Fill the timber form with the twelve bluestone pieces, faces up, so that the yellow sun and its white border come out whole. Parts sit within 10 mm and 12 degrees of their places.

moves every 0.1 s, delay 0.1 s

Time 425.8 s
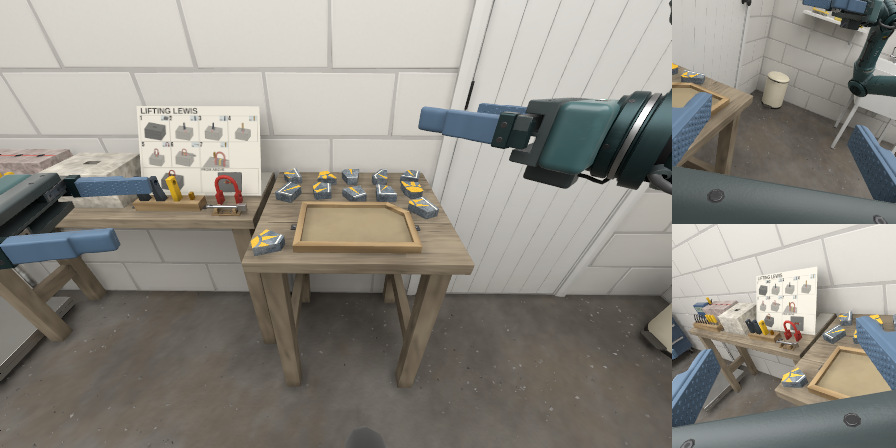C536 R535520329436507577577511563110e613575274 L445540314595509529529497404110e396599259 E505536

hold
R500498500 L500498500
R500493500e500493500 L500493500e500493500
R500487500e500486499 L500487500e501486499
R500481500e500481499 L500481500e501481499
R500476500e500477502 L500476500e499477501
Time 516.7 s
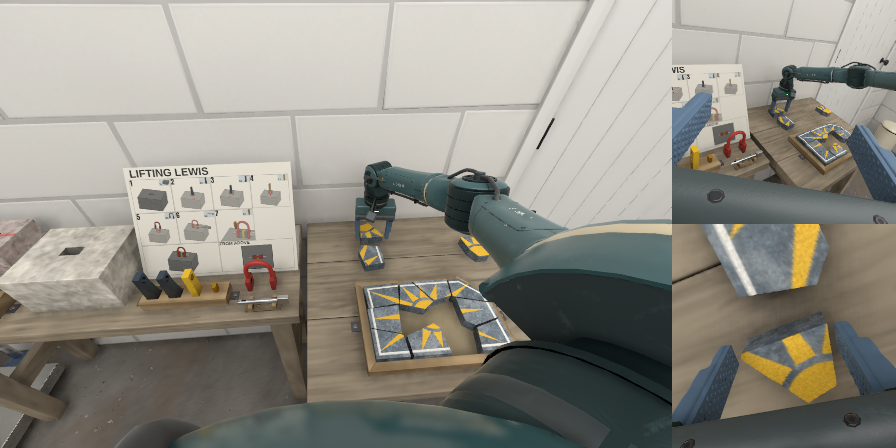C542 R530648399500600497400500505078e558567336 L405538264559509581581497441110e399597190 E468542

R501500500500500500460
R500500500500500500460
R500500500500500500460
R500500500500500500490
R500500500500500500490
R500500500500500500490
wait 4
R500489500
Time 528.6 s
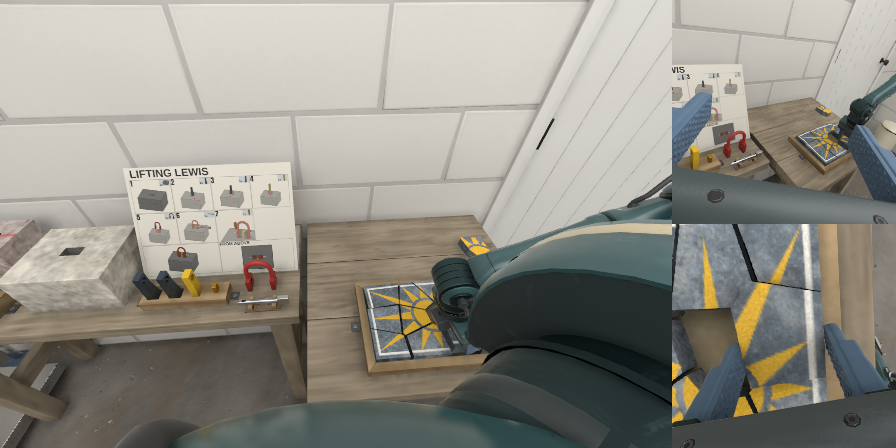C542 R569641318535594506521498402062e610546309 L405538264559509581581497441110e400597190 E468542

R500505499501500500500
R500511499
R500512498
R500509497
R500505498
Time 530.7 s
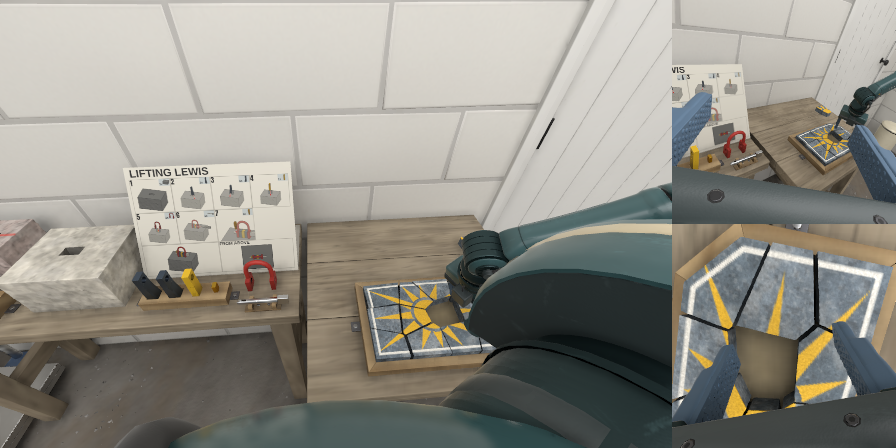C542 R578635333524596513552499415075e615532302 L405538264559509581581497441110e399597190 E468542

R525500544496472505500
R525500544495473504500
R524500545495473503500
R524501544495472503500
R525501544494472502500
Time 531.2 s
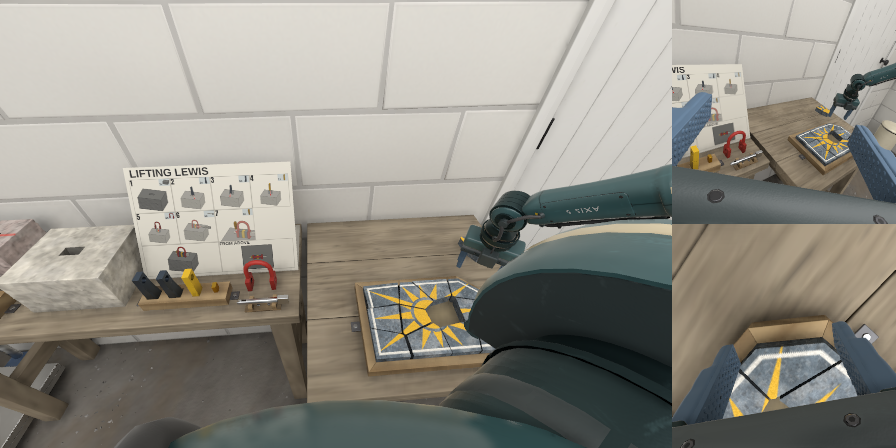C542 R591634358509599512587498451075e615532302 L405538264559509581581497441110e399597190 E468542

R525503544494472502500
R523507542494474501500
R521510539495476500500
R517512531496481499500
R513511522497486499500
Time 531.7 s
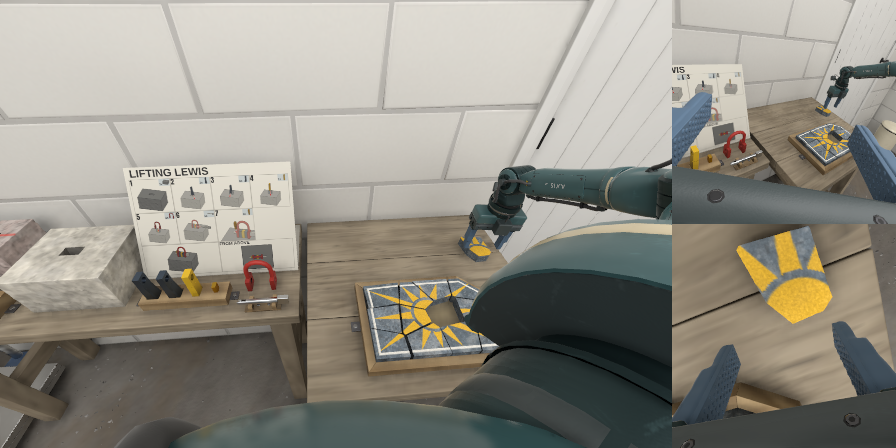C542 R604637381501600503600499498075e608549313 L405538264559509581581497441110e399597190 E468542

R508506511499492499500
R503502503500497499500
R501500500
hold
R500501500
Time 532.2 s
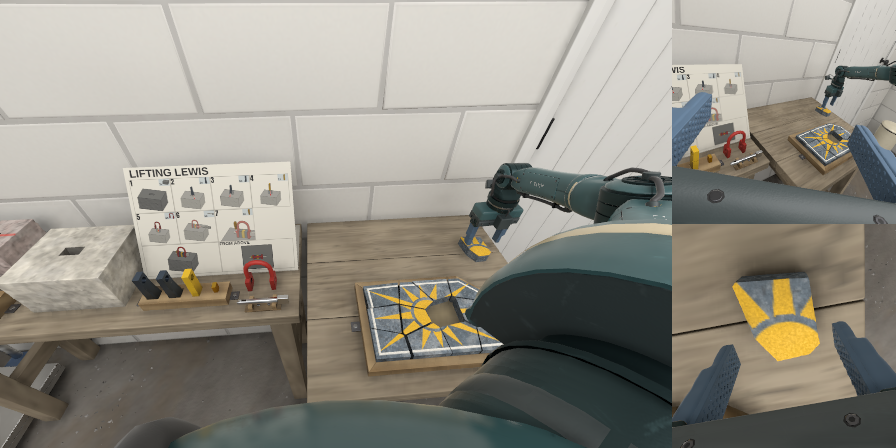C542 R607640387501600500599499511075e601556318 L405538264559509581581497441110e399597190 E468542

R501506499
R501512499499499500500
R500515499
R500513500499500500491
R500511500
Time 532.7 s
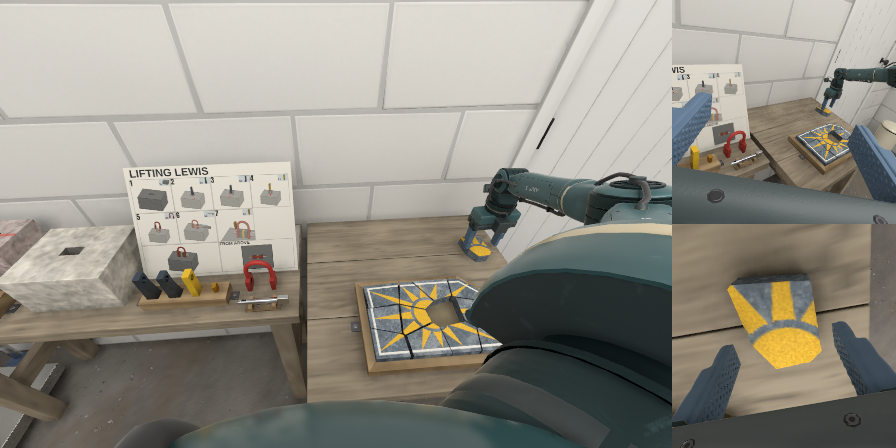C542 R608644386501600499599499512075e599559319 L405538264559509581581497441110e399597190 E468542

R500508500
R500504500
hold
hold
R500500500500500500460
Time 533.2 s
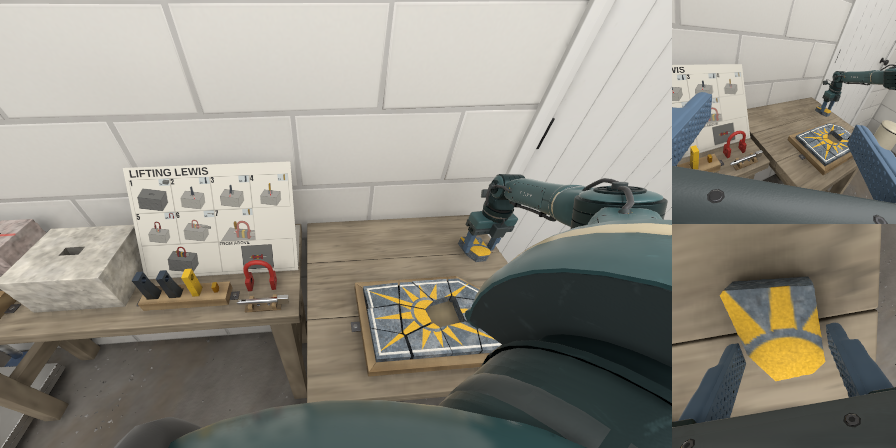C542 R608648386501600498599499512066e597561320 L405538264559509581581497441110e399597190 E468542

R500500500500500500460
R500500500500500500460
R500500500500500500490
R500500500500500500490
R500500500500500500490
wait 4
R500488500
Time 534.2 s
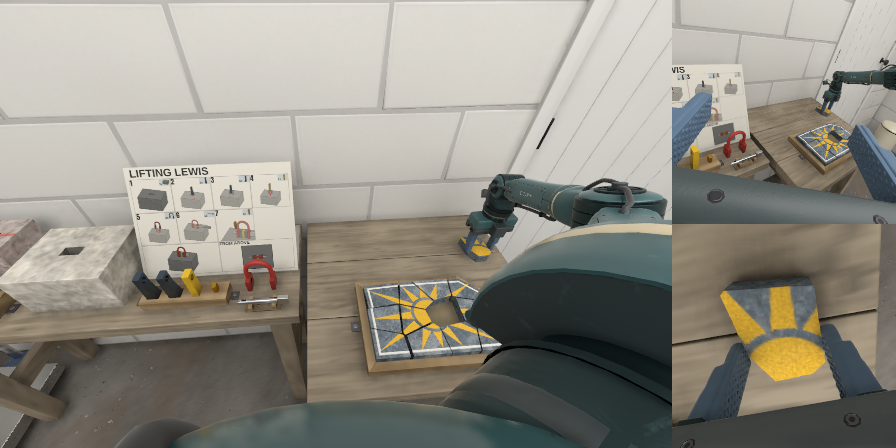C542 R608648386501600498599499512058e597561320 L405538264559509581581497441110e399597190 E468542

R499476499500501500500
R493467491501508500500
R484467480500516500500
R476475469500523500500
R469485462500529500500
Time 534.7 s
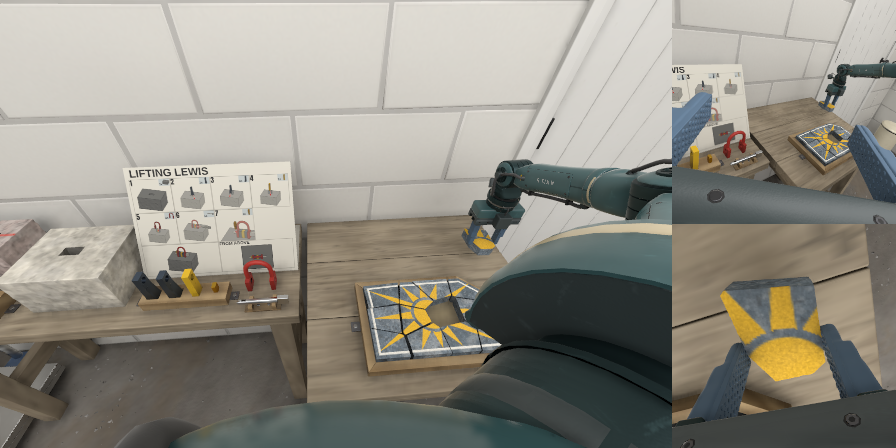C542 R603635381501600499600498496058e606551314 L405538264559509581581497441110e399597190 E468542

R466494458500532501500
R466498458500533501500
R466499458500534500500
R466499459500533500500
R465500458500533500500
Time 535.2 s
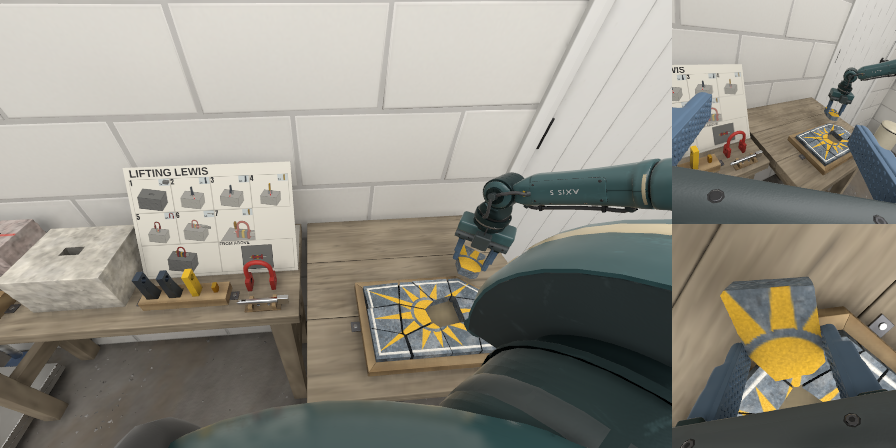C542 R584632359501600500580499440058e613536305 L405538264559509581581497441110e399597190 E468542

R466501459500533500500e503495494
R468503461500532500500e502499496
R470504464500529500500e500503500
R475506470499524500500
R481505479500518501500
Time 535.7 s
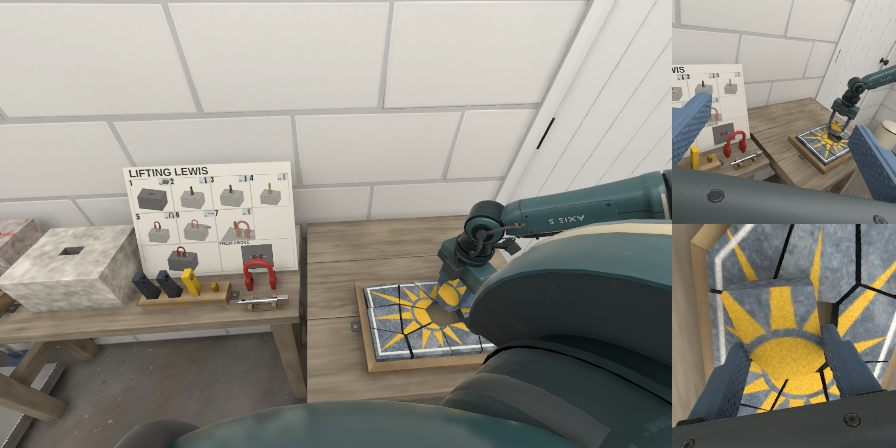C542 R567634337501600500534499406058e615533302 L405538264559509581581497441110e399597190 E468542

R490503488500511500500
hold
hold
hold
R500501500500499500500
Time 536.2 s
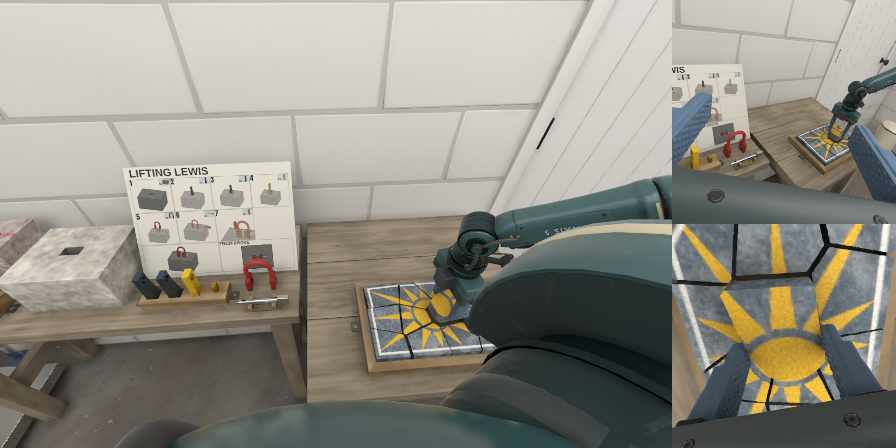C542 R563635333501600500521499402058e614535303 L405538264559509581581497441110e399597190 E468542

R500502500
R500504500
R500505500
R500506500
R500505500
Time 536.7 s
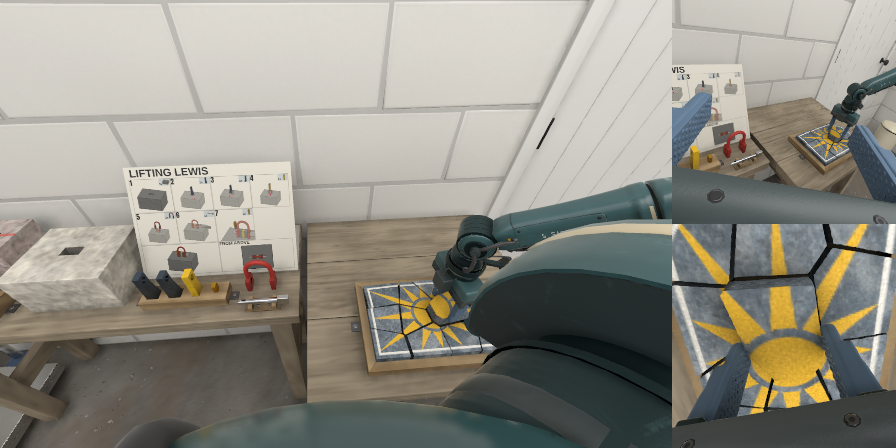C542 R563638333501600499522499402058e614536304 L405538264559509581581497441110e399597190 E468542

R500503500
hold
hold
hold
R500504500500500501500
R500509500
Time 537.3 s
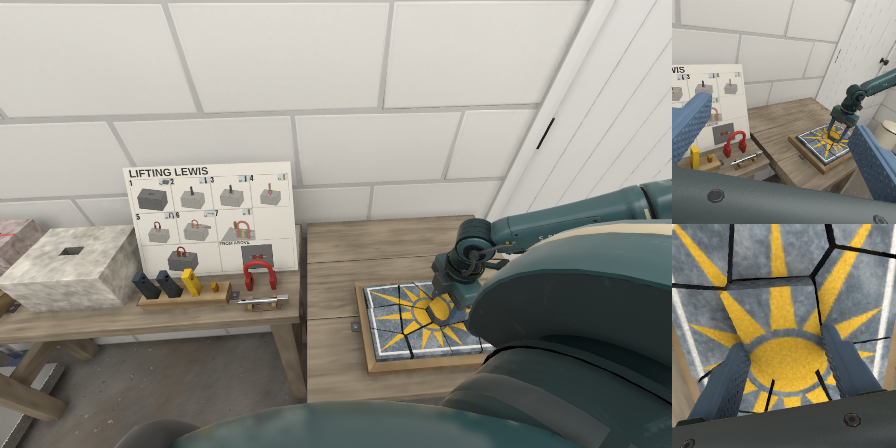C542 R564639333501600500522499402058e614537305 L405538264559509581581497441110e399597190 E468542

R500508499
R500505500
R501503500
R501502500
R500500500
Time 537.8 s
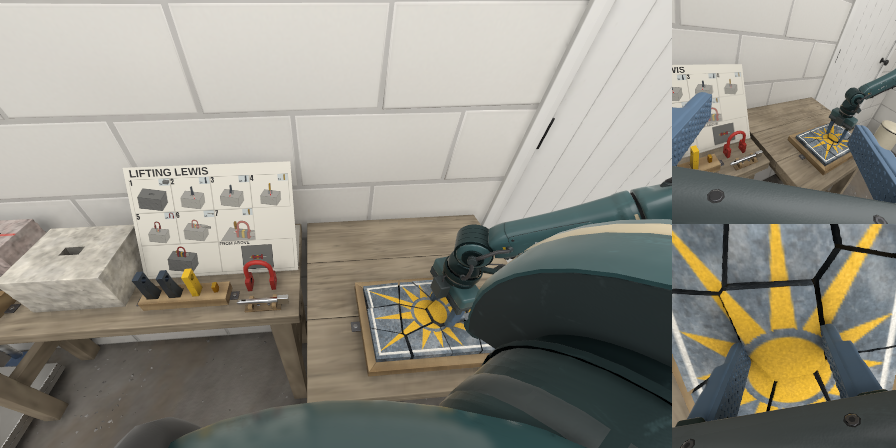C542 R564643333500600500522500402058e613539306 L405538264559509581581497441110e399597190 E468542

hold
hold
R499500500500500500510
R500500500500500500508
R500500500
hold
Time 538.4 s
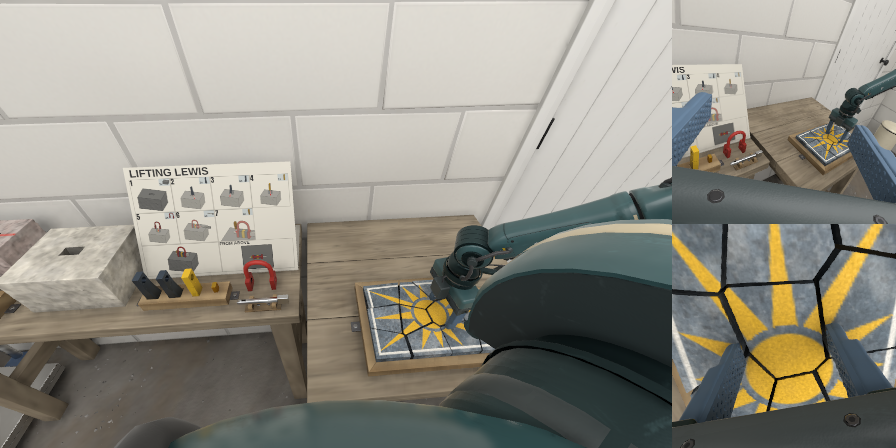C542 R564643333500600500522500402066e613539306 L405538264559509581581497441110e399597190 E468542

R500495500
R500486500
R500475500
R501466500
R501462500500500499540
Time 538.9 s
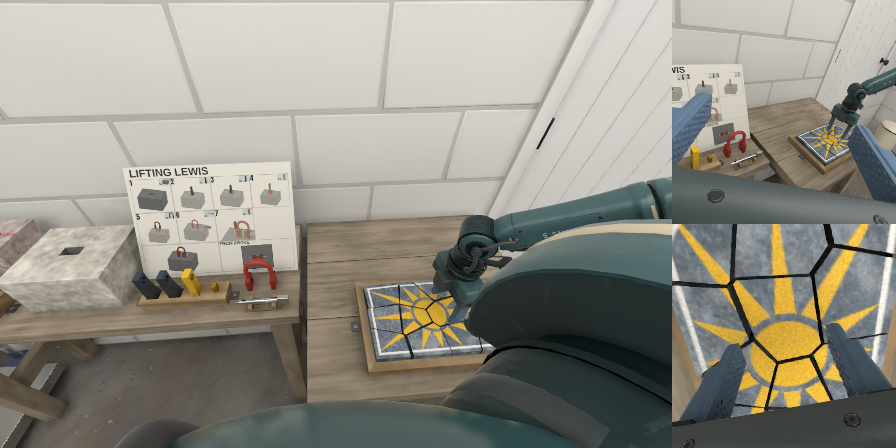C542 R564635333500600500522500402066e614536304 L405538264559509581581497441110e399597190 E468542

R502461501500500498540
R503467502500500495540
R505480502501500492500
R505491502502500492500
hold
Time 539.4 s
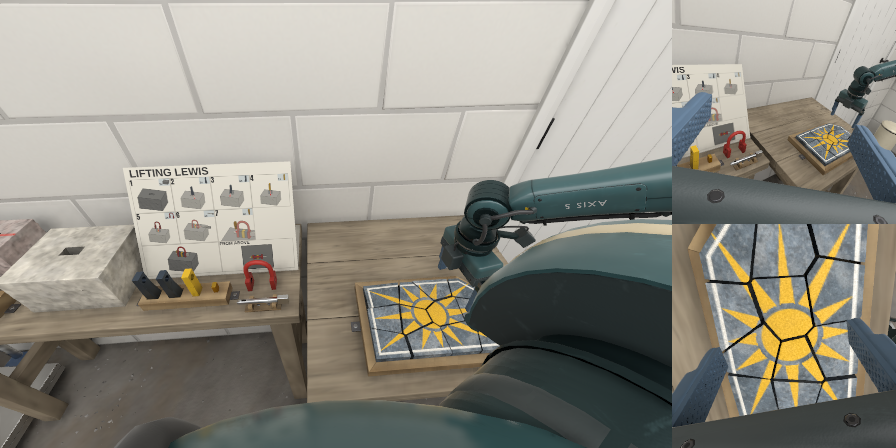C542 R565619334509600501522499402102e616528298 L405538264559509581581497441110e399597190 E468542

R501500501
hold
hold
hold
hold
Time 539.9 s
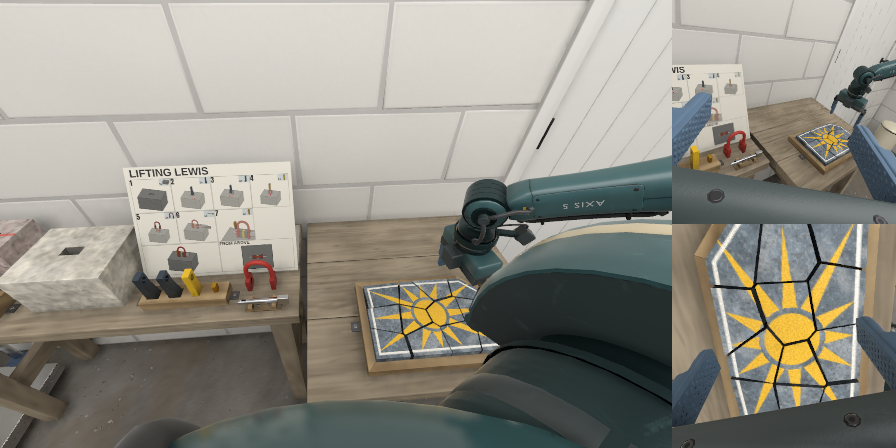C542 R566619334511599502522499402110e616528299 L405538264559509581581497441110e399597190 E468542

hold
hold
hold
hold
hold
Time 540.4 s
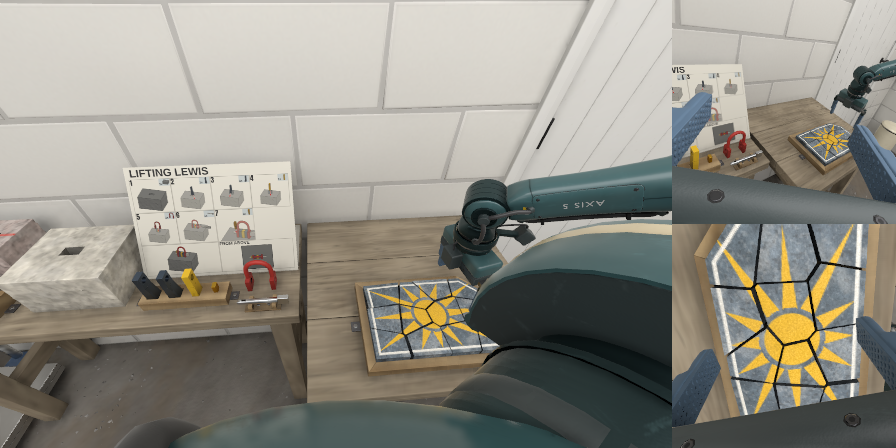C542 R566619334511599502522499402110e616528299 L405538264559509581581497441110e399597190 E468542

done
